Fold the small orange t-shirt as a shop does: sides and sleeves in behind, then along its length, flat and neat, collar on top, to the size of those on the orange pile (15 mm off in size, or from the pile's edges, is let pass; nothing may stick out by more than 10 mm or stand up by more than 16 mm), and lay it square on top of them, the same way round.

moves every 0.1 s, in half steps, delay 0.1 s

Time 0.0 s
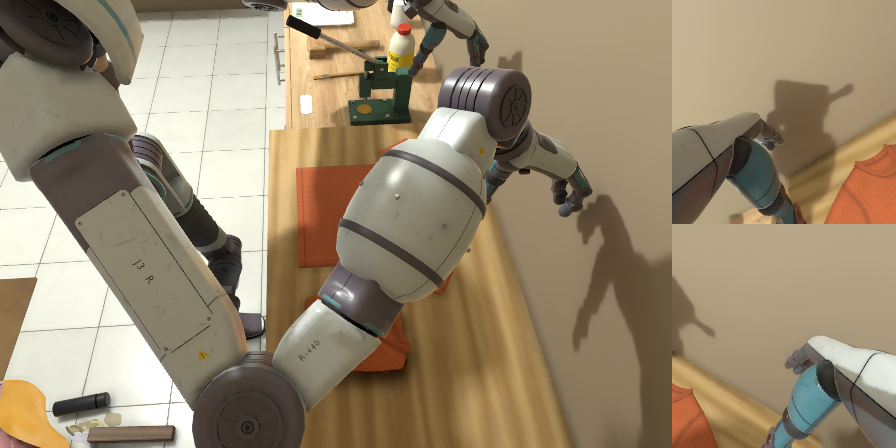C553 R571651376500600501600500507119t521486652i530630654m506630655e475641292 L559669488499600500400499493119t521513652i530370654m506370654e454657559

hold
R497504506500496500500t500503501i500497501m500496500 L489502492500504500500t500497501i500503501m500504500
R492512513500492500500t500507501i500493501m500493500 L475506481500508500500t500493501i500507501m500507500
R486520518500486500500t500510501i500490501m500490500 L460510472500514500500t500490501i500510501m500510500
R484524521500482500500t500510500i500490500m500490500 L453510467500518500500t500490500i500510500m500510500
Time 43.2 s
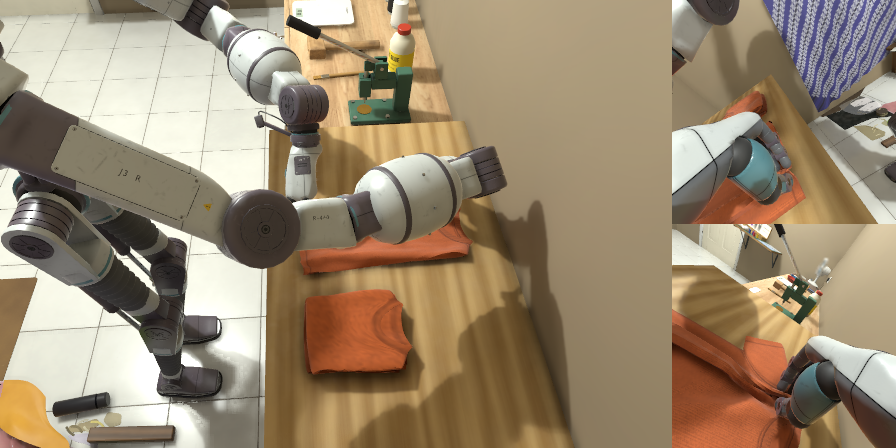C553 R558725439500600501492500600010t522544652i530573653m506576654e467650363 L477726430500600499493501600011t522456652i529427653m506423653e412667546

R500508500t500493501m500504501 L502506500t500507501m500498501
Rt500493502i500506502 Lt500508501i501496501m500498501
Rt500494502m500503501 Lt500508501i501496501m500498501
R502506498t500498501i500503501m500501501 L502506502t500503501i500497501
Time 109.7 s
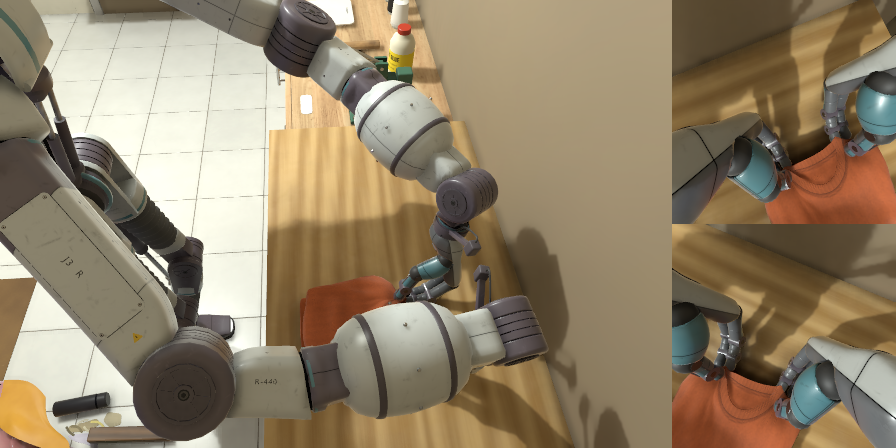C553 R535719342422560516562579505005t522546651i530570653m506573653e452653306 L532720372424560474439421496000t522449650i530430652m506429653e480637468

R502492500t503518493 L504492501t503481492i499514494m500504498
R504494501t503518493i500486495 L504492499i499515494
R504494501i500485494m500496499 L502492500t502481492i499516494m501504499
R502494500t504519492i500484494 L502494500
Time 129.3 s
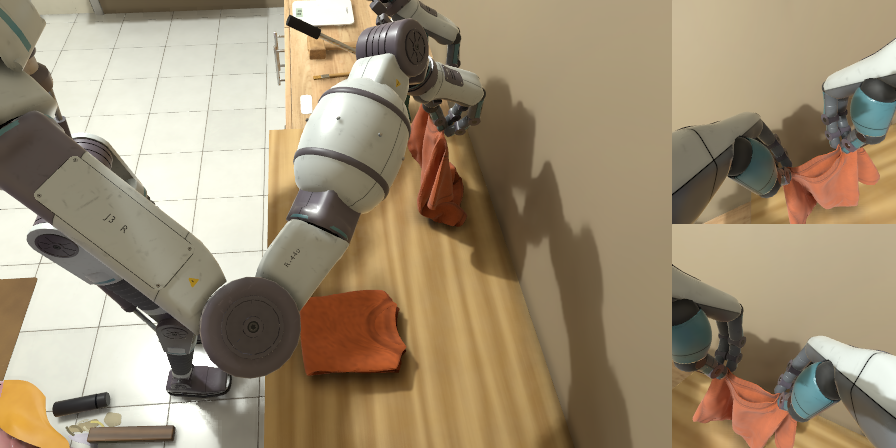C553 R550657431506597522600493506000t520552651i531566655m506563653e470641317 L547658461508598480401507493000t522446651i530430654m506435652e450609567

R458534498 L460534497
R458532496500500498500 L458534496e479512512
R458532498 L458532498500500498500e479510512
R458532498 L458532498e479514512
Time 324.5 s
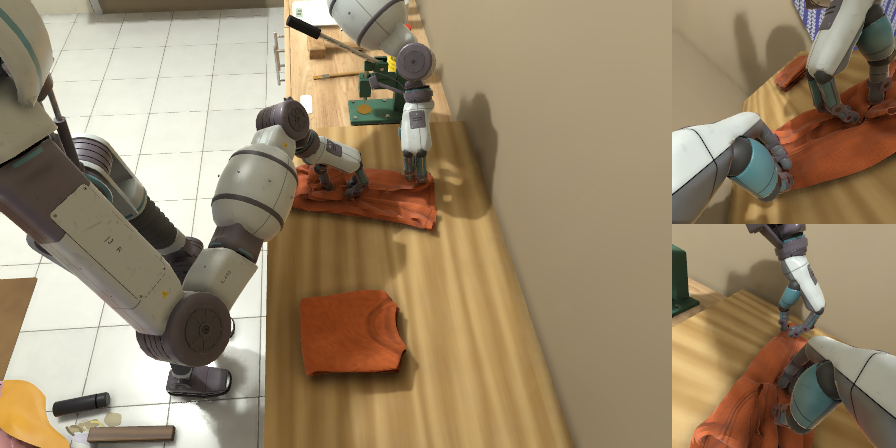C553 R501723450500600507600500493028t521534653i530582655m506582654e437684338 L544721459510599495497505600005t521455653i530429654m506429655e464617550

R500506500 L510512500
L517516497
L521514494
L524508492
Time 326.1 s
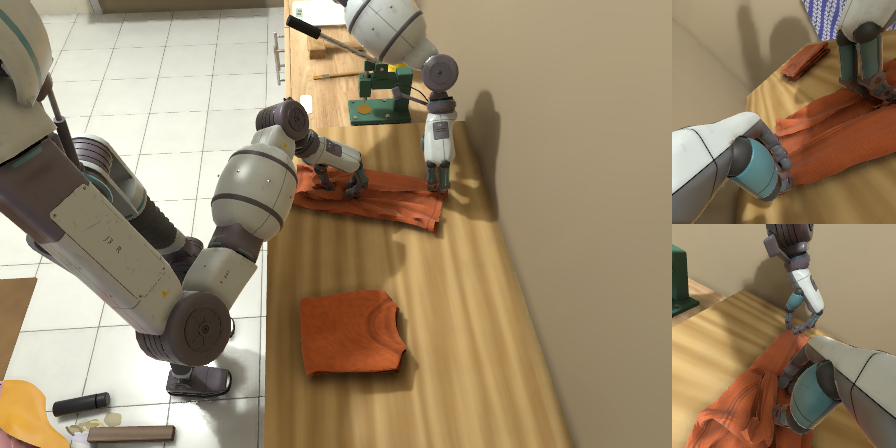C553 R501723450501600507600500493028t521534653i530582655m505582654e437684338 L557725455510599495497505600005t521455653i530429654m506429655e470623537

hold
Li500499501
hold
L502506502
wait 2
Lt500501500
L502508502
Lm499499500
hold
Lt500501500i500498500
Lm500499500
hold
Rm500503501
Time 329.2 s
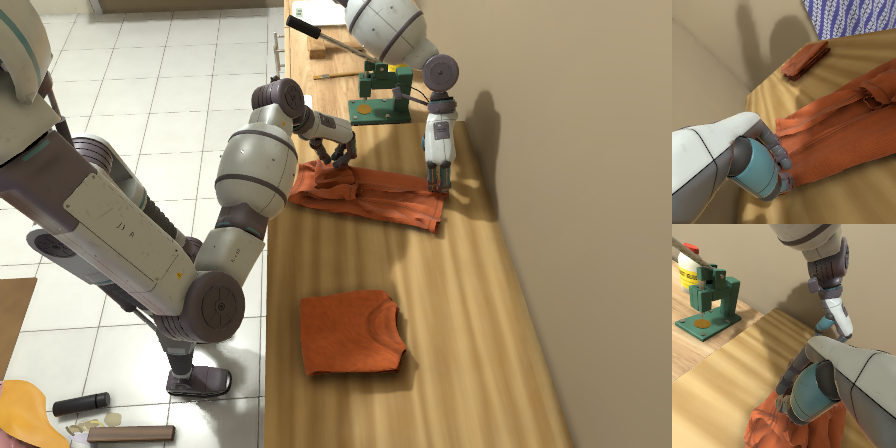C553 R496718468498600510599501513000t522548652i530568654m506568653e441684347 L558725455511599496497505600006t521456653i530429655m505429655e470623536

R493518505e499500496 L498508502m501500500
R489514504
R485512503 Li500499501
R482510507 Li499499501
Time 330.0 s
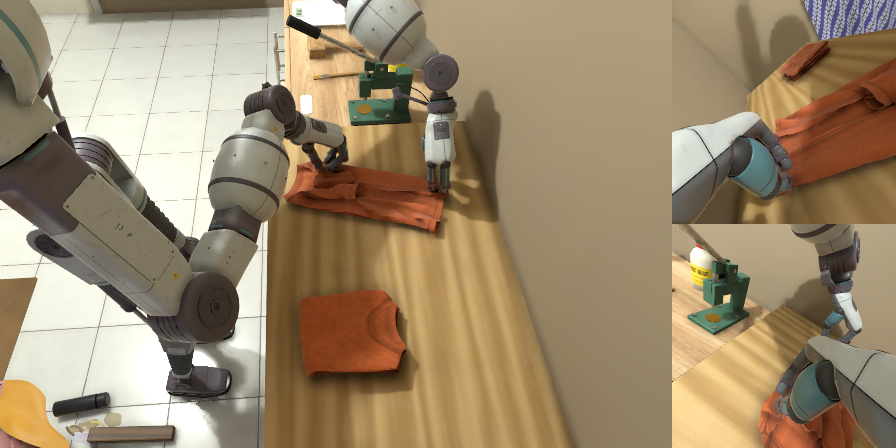C553 R490724470498599510599500515004t521546653i530570654m506571654e438685348 L558725455511599496497505600006t521455654i530429655m506429654e470623536

R480504508
R480506508
R480506507m500498500 Lm499500500
R485506505m500497500e496502499
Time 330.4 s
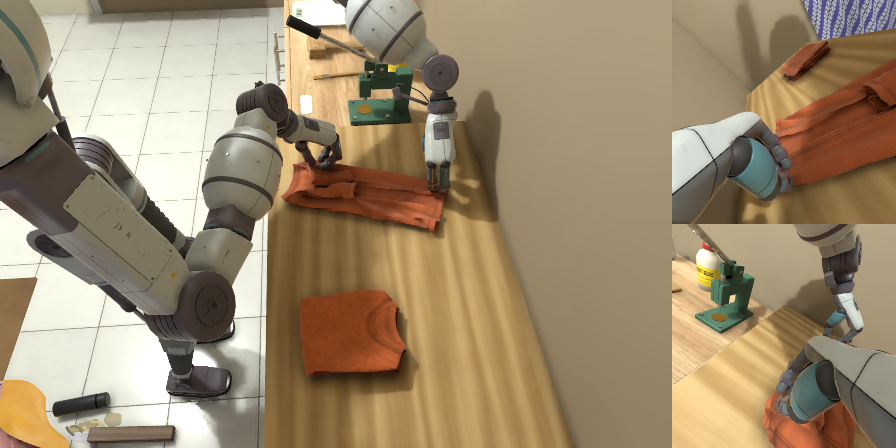C553 R486724472499600510599500515005t521546653i530570655m506572655e436687349 L558725455511599496497505600006t521455653i530429655m506429654e470623536

R487506504e498502500
Rm500497499e498502500
R496506499 Li501498500m500499500
R498506500
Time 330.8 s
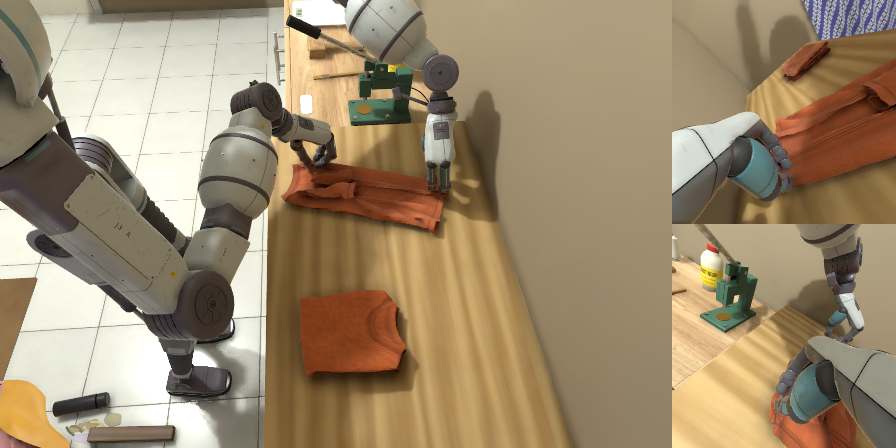C553 R484724473499599510599500515004t521546653i530570655m505571655e436687349 L557725455511599496497505600006t521455653i529429655m505429654e470623536

Rm501497499 Lt500501501
Li500498501m501499501
R498500500502500500500t500496500i500504500m501501499 Lt500498500i499500500m501501500
R500490498502498500500t500491500i500507500m500506499 Lt500494498i499504499m500503499
R501478496502496498500i500507500m500509500
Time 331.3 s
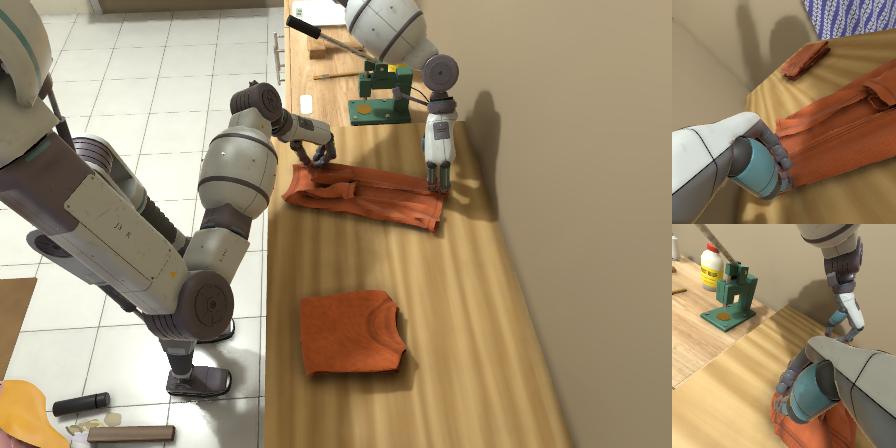C553 R483724473499599510599500515005t521545653i530571654m506570654e436687349 L558725455511599496497505600005t522455653i530429654m506429654e470623536

R503470494502494498500m500508500 Lt500498499i500502500m500501500
R503468493504494499500t500499500m500503501 Lt500501500i501500500
R506466489504494499500e514486478
R507464483505492497500 Lt500502501i500499501
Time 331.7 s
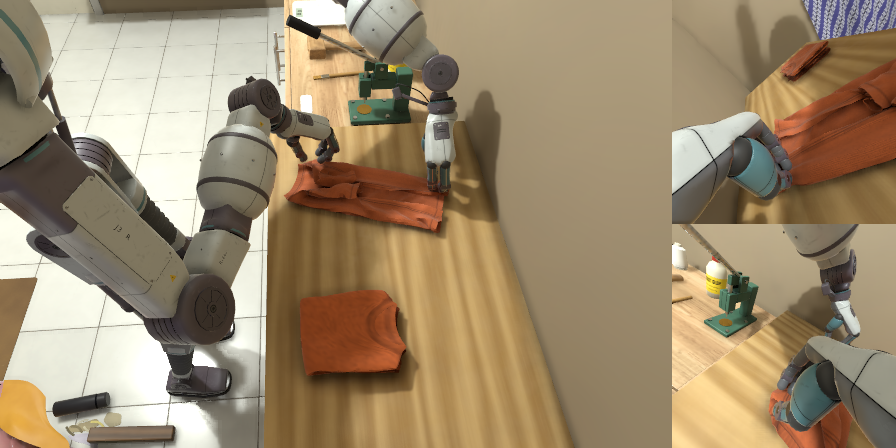C553 R483718472499599512598498519021t521537653i530578654m506579654e437686346 L558725455511599496497505600000t521451652i530431654m506431654e470623536

R510464479505492497500 L500510502m500499501
R511466476505492497500 Li500499500
R514468468505490497500 L498510502i500499500
R519470465505490497500
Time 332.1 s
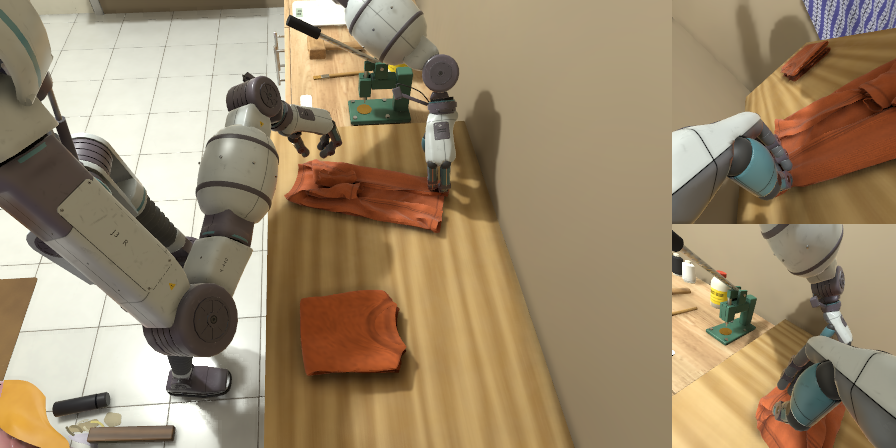C553 R485710467502599516597495525020t521538653i530578654m506579655e439683339 L558725455511599496497505600002t521453653i530431654m506431654e470623536

R522472459505490497500e511470443
R523478455505490497500e508466436
R528482450505490497500e502466433
R530486449505490497500e498466433
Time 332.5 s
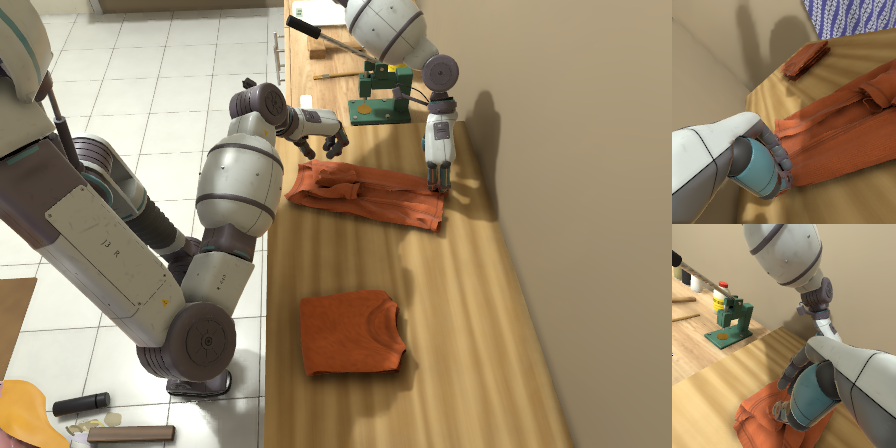C553 R489704459503598519594491532020t521538653i530578654m506579655e441676327 L558725455511599496497505600002t521453653i530431654m506431654e470623536

R532490447507490497500e495462430
R534494447507490495500e492460431
R537498446505490495500
R539502446505490497500
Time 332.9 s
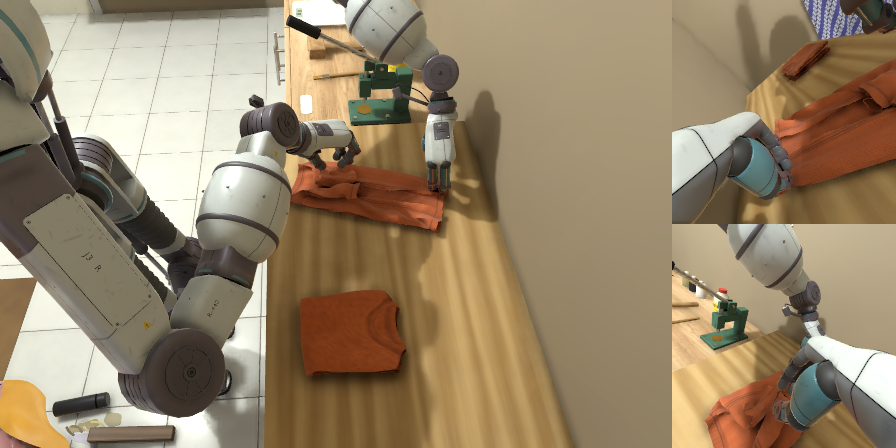C553 R496701448505597523591486539020t521538653i530578654m506579655e440668313 L558725455511599496497505600002t521453653i530431654m506431654e470623536

R540506448507492497500
R539510452505492497500 L498508502
R537512456505492497500
R536512460505494497500
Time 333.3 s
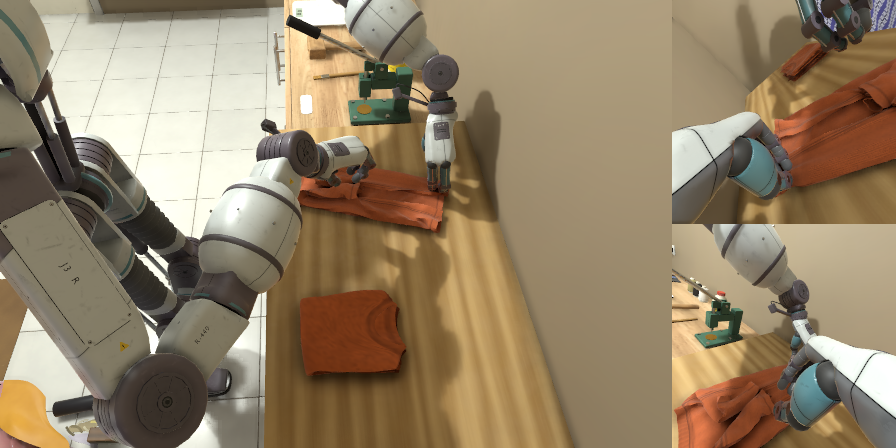C553 R504702437506596527588482545020t521538653i530578654m506579655e438660301 L558725455511599496497505600002t521453653i530431654m506431654e470623536

R535512464504494499500
R532512469504494499500 L500510502
R528512473502496498500
R518512481502498498500 L498508502
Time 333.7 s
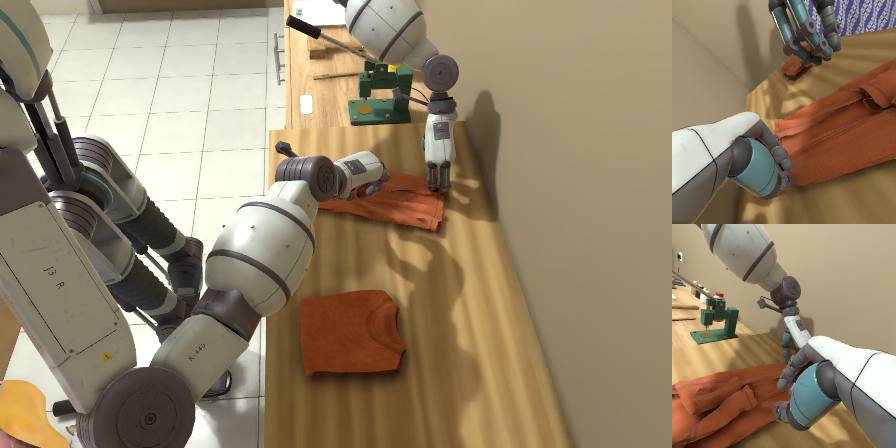C553 R512704429506595530585479548020t521538653i530578654m506579655e437655294 L558725455511599496497505600002t521453653i530431654m506431654e470623536

hold
R502502498500500500500
hold
hold
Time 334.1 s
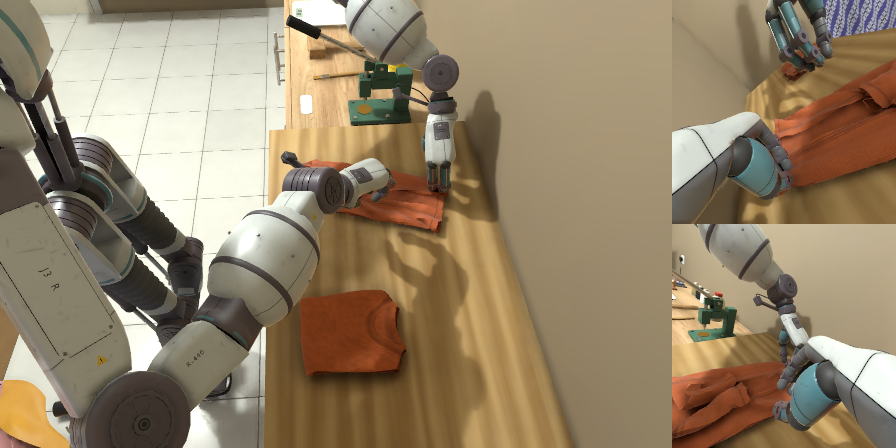C553 R514706426507595531584478549020t521538653i530578654m506579655e436653293 L558725455511599496497505600002t521453653i530431654m506431654e470623536

R490502508500504502500t500496500i500504500m499503500e499506504
R477504516498508502500e494518511 L498510502
R468506520498512502500m500503500
R463506524498516502500
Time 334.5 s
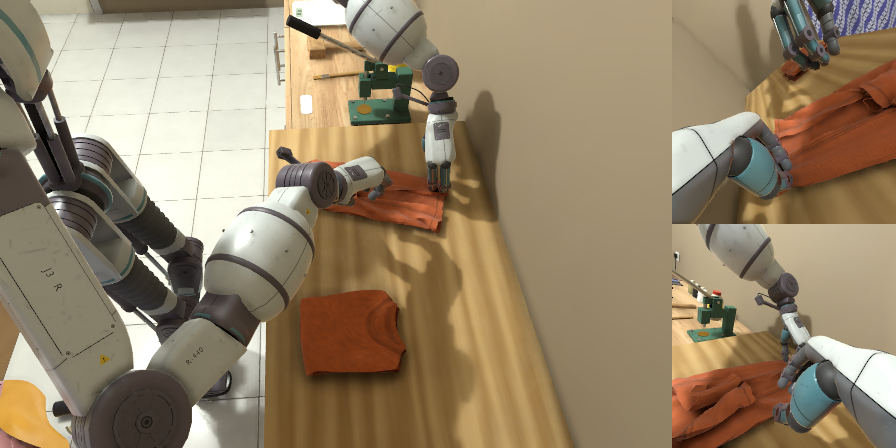C553 R511706428507595530586479546026t521534653i530581654m506581655e436655294 L558725455511599496497505600002t521453653i530431654m506431654e470623536

R463508526496518501500
R461510525495520503500
R461512525495522503500
R463516526495522503500
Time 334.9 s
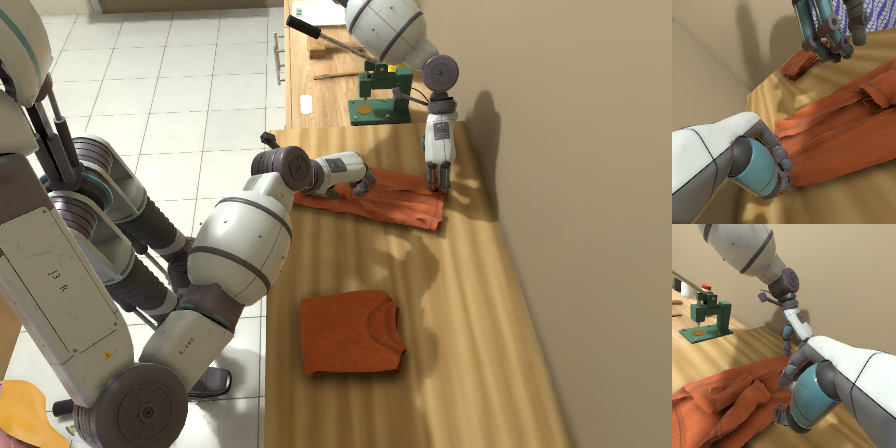C553 R502708433509596527593482533028t521534653i530582654m506582655e431664300 L558725455511599496497505600002t521453653i530431654m506431654e470623536

R465518524495522503500 L498508502
R470520521496522501500e481544545
R474524518496524501500e481540545
R477526516495524503500
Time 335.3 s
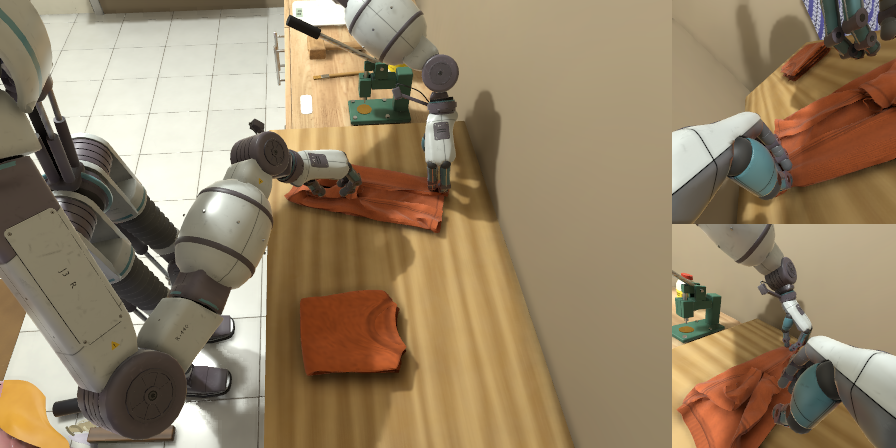C553 R495712438511597523597485518028t521534653i530582654m506582655e426675309 L558725455511599496497505600002t521453653i530431654m506431654e470623537

R483526513493522503500
R486528510493520503500 L498510502
R492526509495518503500
R495526507497516504500
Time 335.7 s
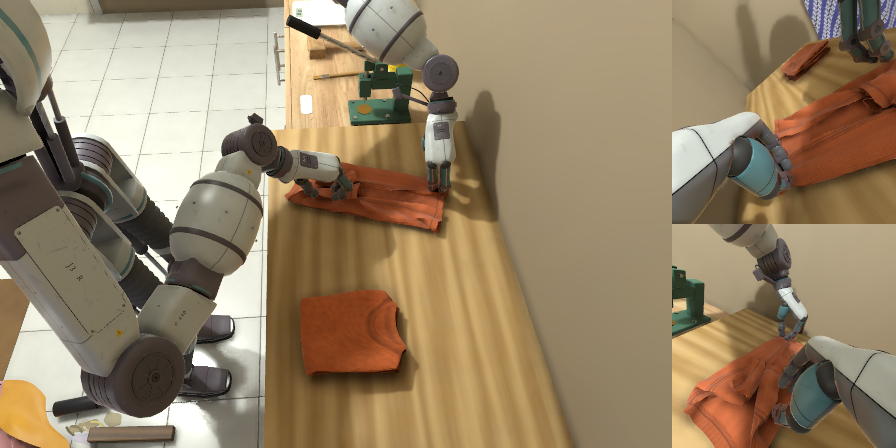C553 R492717440512598518599487502028t521534653i530582654m506582655e422682319 L558725455511599496497505600002t521453653i530431654m506431654e470623536

R497522504498514502500
R500516502498510502500
R500510500498506502500
R502506500498502500500
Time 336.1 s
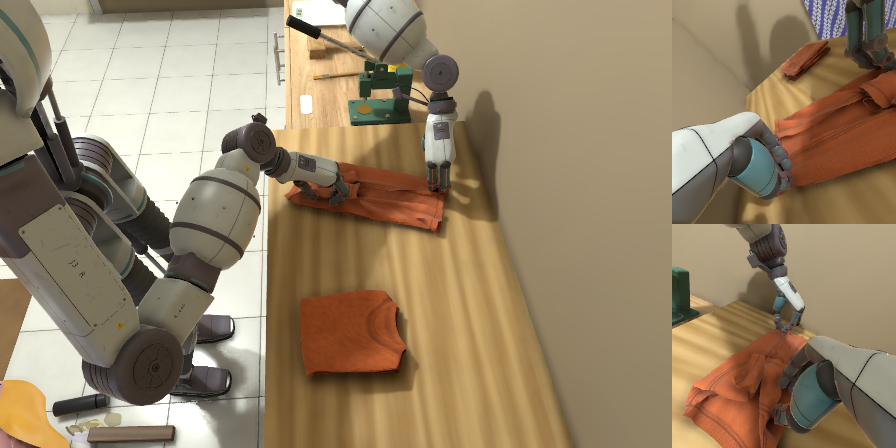C553 R491722441512598515599489493028t521534653i530582654m506582655e419686325 L558725455511599496497505600002t521453653i530431654m506431654e470623536

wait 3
R500500500
hold
R500502502 L498508502
R502504502 Lt500501501m500499500
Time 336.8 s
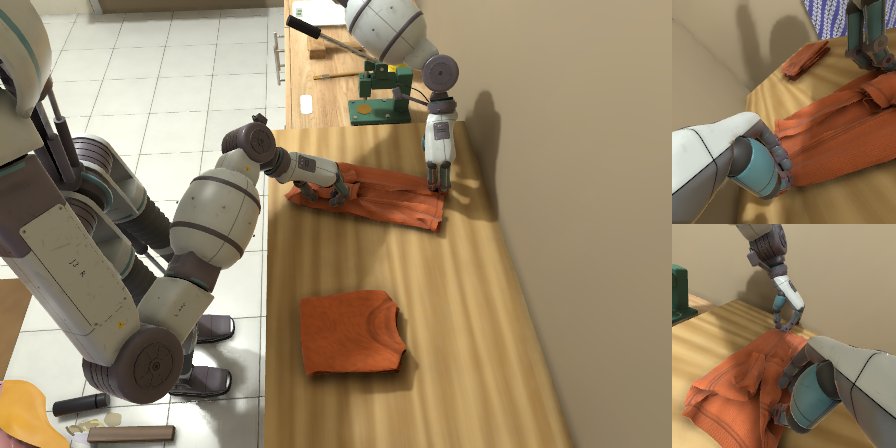C553 R491722441512598515599489493028t521534653i530582654m506582655e419687325 L558725455511599496497505600002t521453653i530431654m506431654e470623536

hold
R502504500 L498506502t500502500i500498501
hold
R500504500 Li500498501
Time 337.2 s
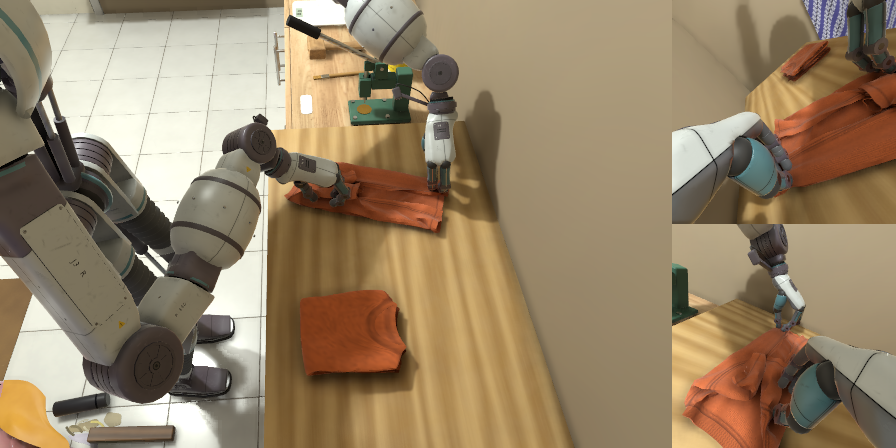C553 R491723441512598515599489493028t521534653i530582654m506582655e419687326 L558725455511599496497505600003t521453653i530431654m506430654e470623537

R500506500
hold
R502502500 Li500497501
Lt501501501m500499501
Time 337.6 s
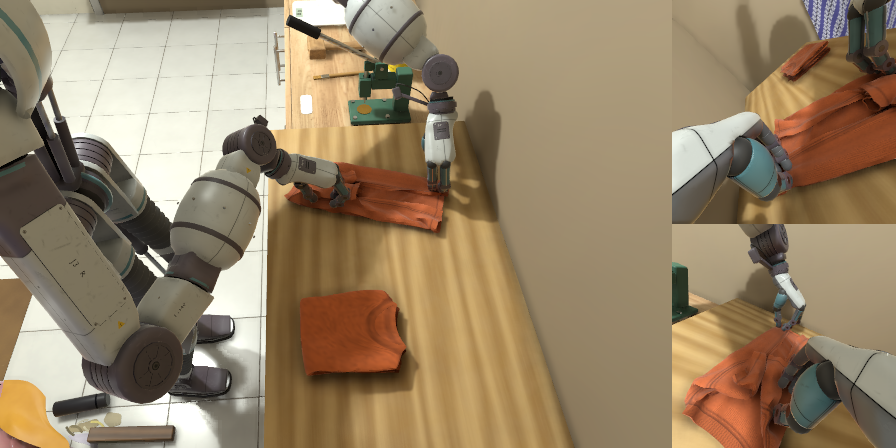C553 R491723441512598515599489493028t521534653i530582654m506582655e418687326 L558725455511599496497505600004t521454653i530431654m506430654e470623537

hold
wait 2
R500504500 Li501497501m499499500
R500506500
R500508502
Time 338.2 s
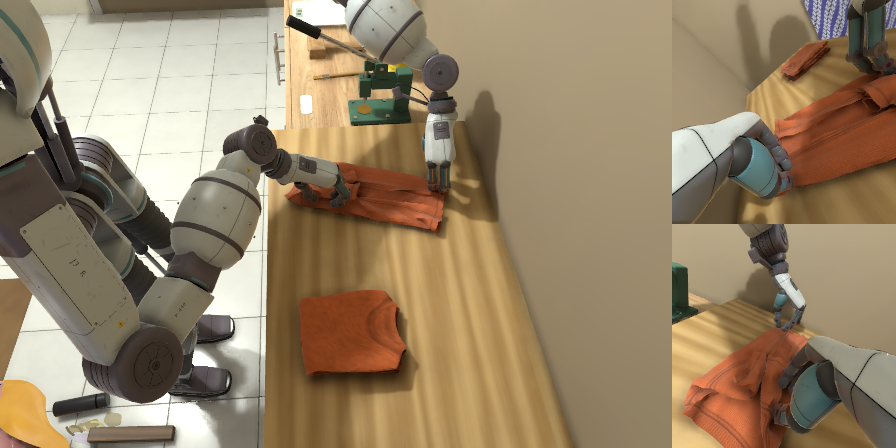C553 R491724441512598515599489493028t521534653i530582654m506582655e418687326 L558725455511599496497505600004t521455654i530430655m506430655e470623537

R502508502 Lm500499500
R500506498 L498508502500498500500
R499506494500498500500 L496508501
R498506489500496500500 L494508501500496500500i500497500
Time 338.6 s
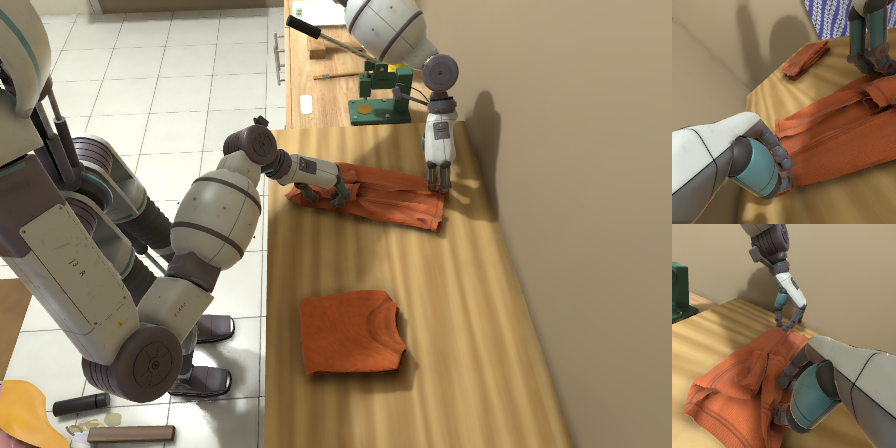C553 R491724441512598515599489493027t521535653i530582654m506582655e418687326 L558725455511599496496505600005t521455654i530430655m505429654e470623537

R499506486500494500500 L492508500500494500500i500497500m501500500
R499506484500494500500 L490506500500494500500t500500499
R497506481500494500500t498497501 L490506500502494502500i500497501
R495506481500492498500 L490506500502492502500
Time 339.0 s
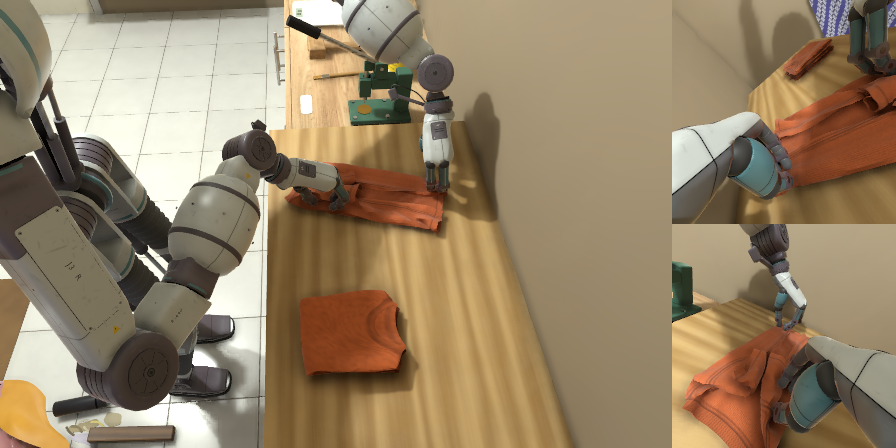C553 R491724439511598515599489496026t523536653i530582654m506582655e418686322 L556725455511599496493505600005t521454653i530429654m506429654e469622539

R498506479500492498500t497496501 L488506498500492500500
R498508477500492500500 L488506500500492500500t501496499i500502499m500502499
R496508477500490500500 L488506500500492500500t501491498i500506498m500503499
R497508475498490500500t496495501 L488506500500490500500t501488496i500508497m500504498
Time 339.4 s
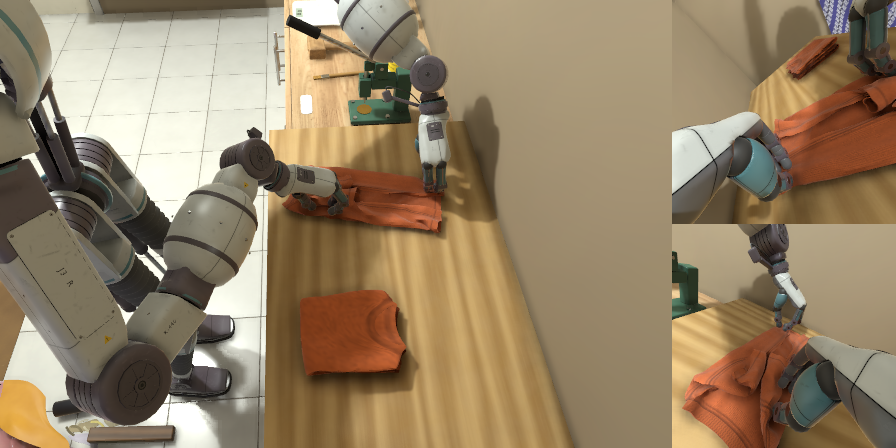C553 R490724435511598517599489502026t523536653i530582654m506582655e417683316 L554725454511599497487505599004t522454652i530429654m506430654e468621541

R499508475500490500500 L488506500500490500500
R499508475500490500500 L488506500500490500500t501493498
R499510475500490500500t496495500 L488506500500492502500i499505498
R498510477500490500500t495495500 L488506500500492502500t501495499i499504499
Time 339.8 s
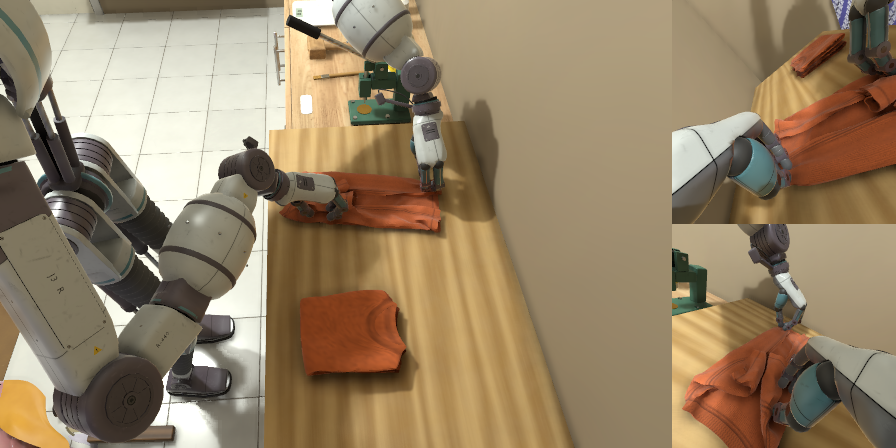C553 R489724430509598517599489509026t523535653i530582654m506582655e416678309 L552725454512599498480505598000t521449651i530431653m506433652e467619544

R500508478500492500500t495494500 L488506500500492500500m500500501
R500508478498492498500t495494501 L488506500502492500500t501496499i500504499
R500508480500492498500 L488508500502492500500t501497499i500503499
R499508482500492500500 L490508498500492500500t501499500i500502500
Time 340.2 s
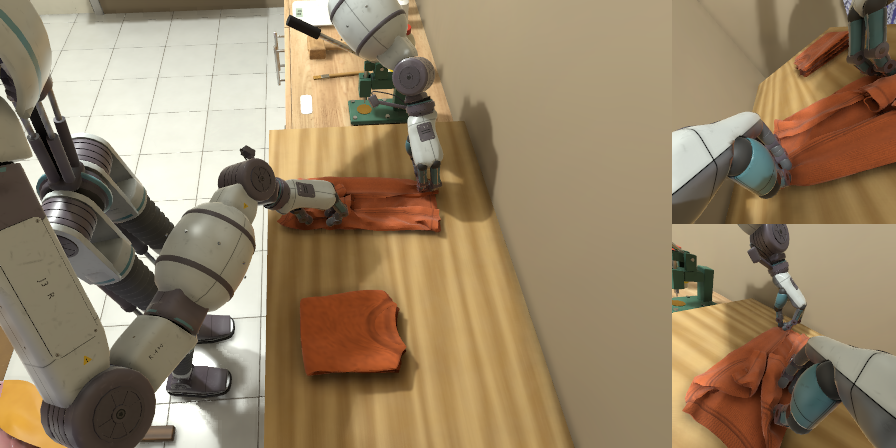C553 R489724426508598518598489516028t521534653i530582654m506582655e416674303 L550725454512599498474505596000t521449652i529431654m506433653e467616545

R501508484500492500500 L490506498500494500500t501501500i500501500m500499500
R501508484500494500500t497495501 L492506500500494502500t501501501
R501508486500496500500 L494508501t501501501i501500500m500499501
Rt498496501 L494508501502498500500t501502501m500499501
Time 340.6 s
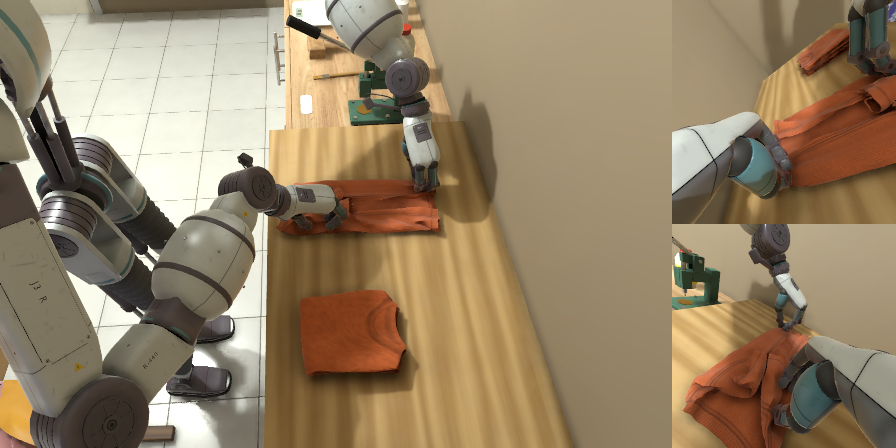C553 R488724423507598518597489521028t520533653i530582654m506582655e416670298 L548725454512599499469505595000t521450652i529432654m506432653e467613546

L496506501502498500500
R501510496
L498508500
Rt498497500
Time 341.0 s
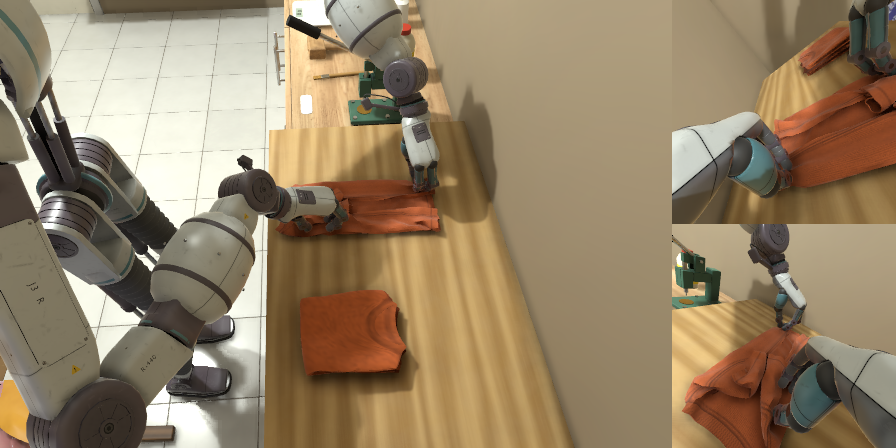C553 R488724422507598518597489522028t521533654i530582654m506582655e416670297 L548725454512599499467505594000t521451653i530432654m506432654e468612546

R501504496 L498506502t500502500i500498500
R501492496500498498500 L498504502t500504501i500497501m500497501
R505480495 L498500500t500505501i500496501m500496501
R511470496t500499500 L498494500t500509501i500493501m500492500
R517466497t502498500i500504500m500504500 L500486500498496502500t501505500i500496501m500496500
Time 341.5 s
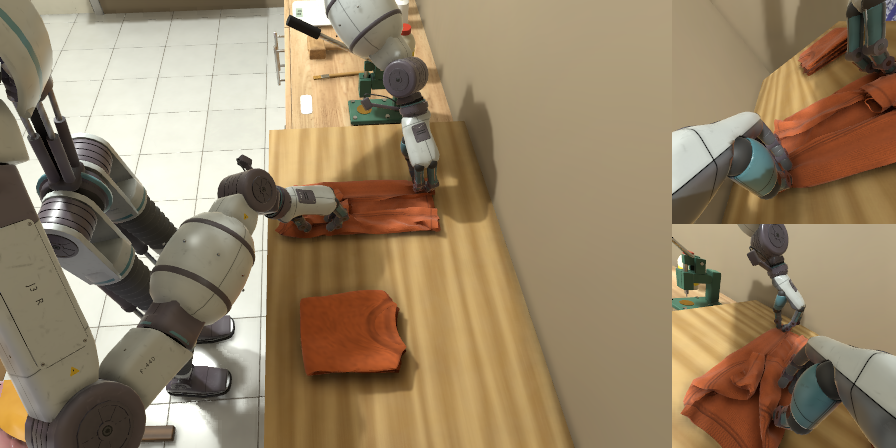C553 R489722421507598518597488522031t519531654i530582654m506582655e416669296 L548725454512599500467504594003t521453653i530430654m506430655e468612547

R523468496502500500500t502496500i500507500m500507500 L500474502496490501500t501506500i500494500m500495500
R531470496 L498474502495484503500t500501500i500499500m500499500
R539470497e531482498 L498484500493478505500t500504500i500496500m500496500e510456500
R543476496502500500500 L498492500493476505500t500506500i500494500m500494500e514454492
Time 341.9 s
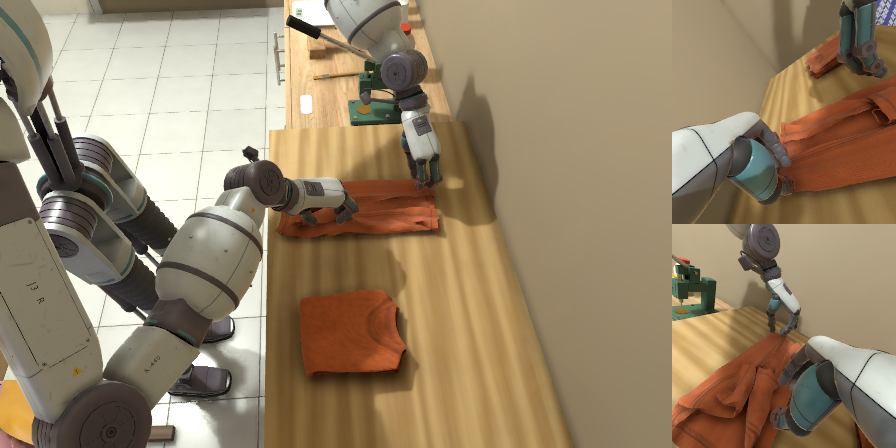C553 R494714420508598520597488522040t521528654i530588655m506588655e420666295 L548720454511599498461506592016t521460653i530424655m506424654e468606548

R547484497 L500490500493476503500t500510500i500491500m500491500e516450491
R547486499 L500486500493476503500t500510500i500490500m500490500e516448489
R543490500502500500500 L494490499493480505500t500507500
R543492500 L496488497493482505500
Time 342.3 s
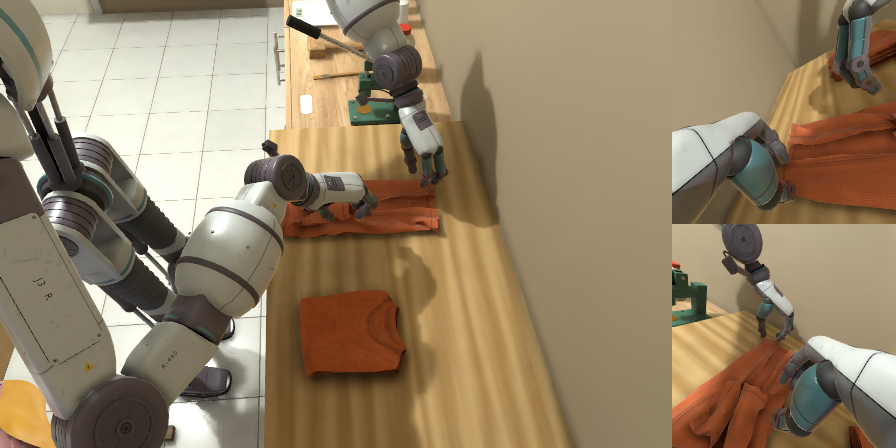C553 R504710420507598520597488522042t521527654i530589655m506589655e427663296 L548718454509599494444510582035t521470653i530415655m506414654e471596546

R540496501502498500500 L496492499495480505500
R544498502 L500492502493478503500
R560500505 L500490502491472502500
R574502506502500500500e537494521 L498492502489466504500
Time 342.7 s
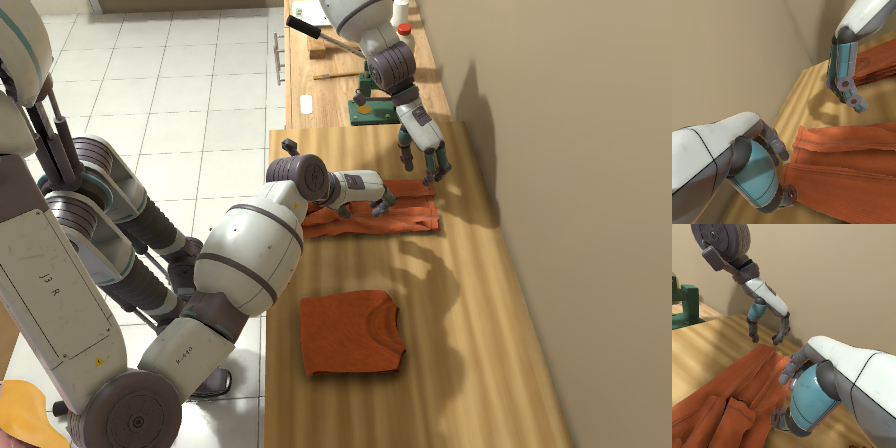C553 R513708420507597522597488523042t521527654i530589655m506589655e431662298 L547715453507599491432511573041t521473653i530411655m506411654e466603552

R577508504e538494523 L498496502489462504500
R576510508502500498500e536498527 L500498500489462504500
R570516509502500498500e531502528 L496504499489462504500
R565516510e529504530 L498506502489464502500
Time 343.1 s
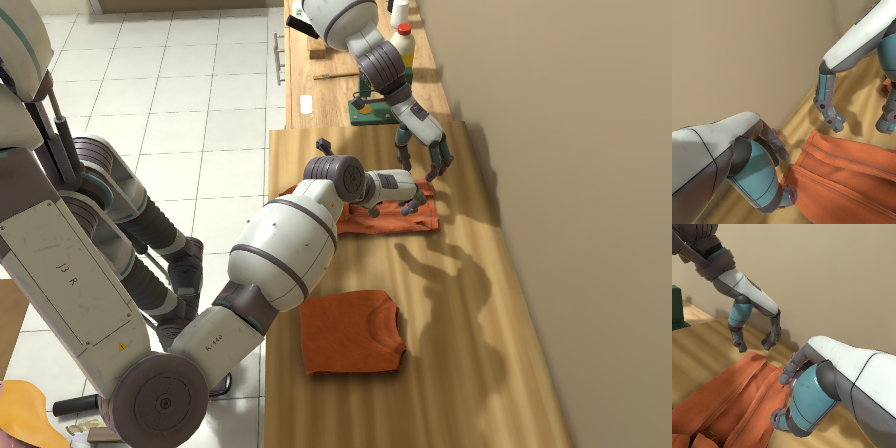C553 R530710421506597523597488523042t521527654i530589655m506589655e440661303 L547713453506599485415513551041t521473653i530411655m506411654e455619558

R557518513502500498500e525506529 L496512499489466502500
R548520513e521506528 L496514499489468504500
R541520512502502498500e518506526 L496514497491472502500
R535518511e514506525 L498512498493476503500
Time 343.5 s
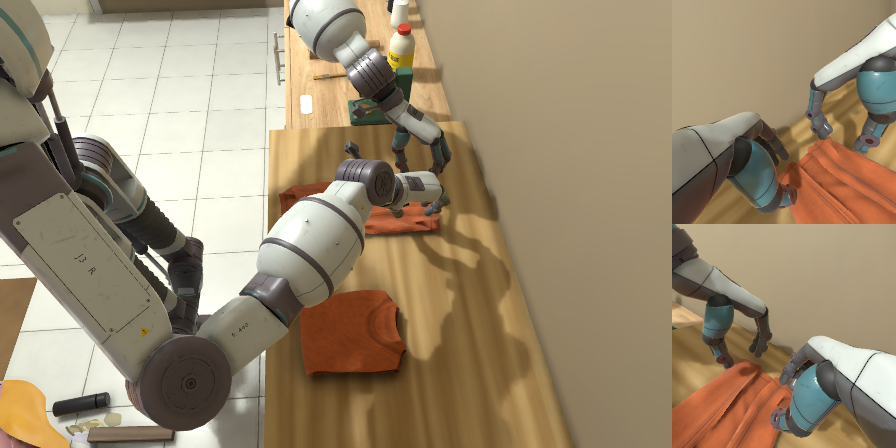C553 R542713424506597524596488523042t521527654i530589655m506589655e446662309 L546715453508597479404513526041t521473653i530411655m506411654e448632559

R524518511502500500500 L496516497493480503500
R519512510 L498510500496484501500
R509508508 L498508502498490502500
hold
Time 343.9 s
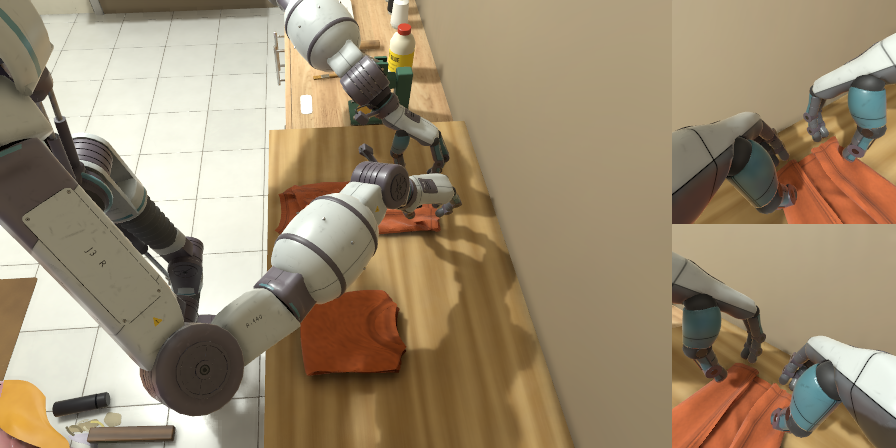C553 R549716426506597525597488523042t521527654i530589655m506589655e449662314 L546717453509597476401512510042t521473653i530411655m506411654e445638557

hold
hold
hold
hold
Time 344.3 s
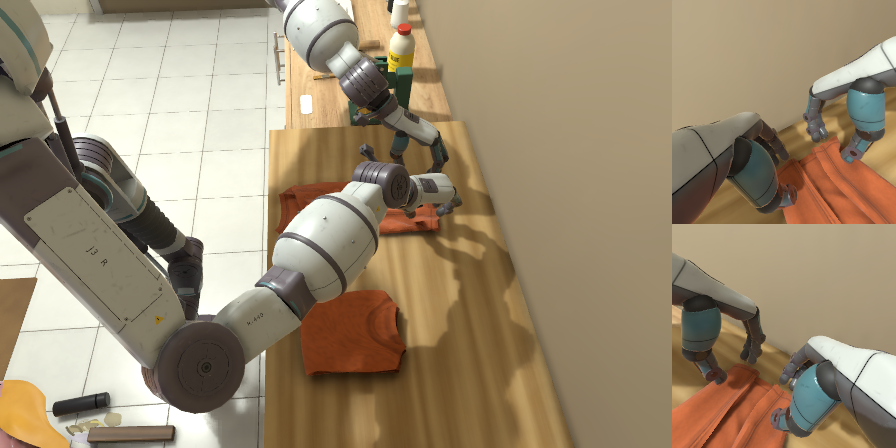C553 R549717427507597525597487523042t521527654i530589655m506589655e449663314 L546718453510596475401512508042t521473653i530411655m506411654e445639557

R502500498
R504500499 L504500499 B498500500
R506500501 L506500499 B497500500
R508500501 L508500500 B495500500
R512500500 L512500500 B494500500
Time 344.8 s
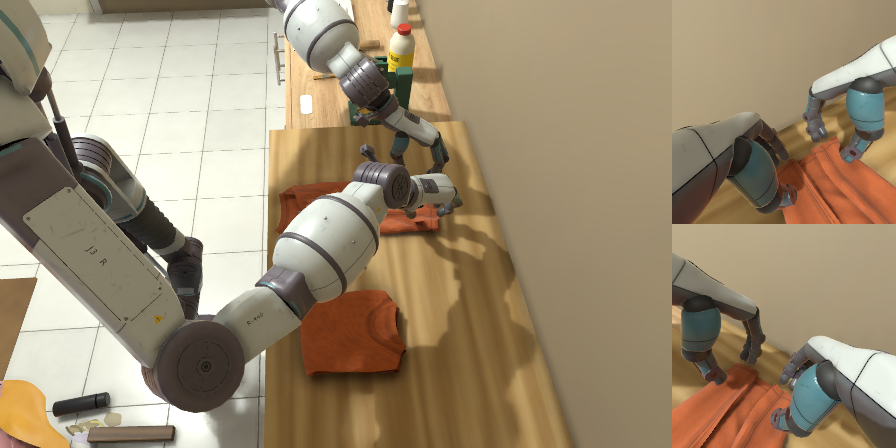C553 R549717427507597525597488523042t521527654i530589655m506589655e449663315 L546718453509596475401512508042t521473653i530411655m506411654e445639556

R514500501 L514500501 B493500500
R516500501 L516500501 B492500500
R518500501 L518500501 B491500500
R518500501 L518500501 B490500500
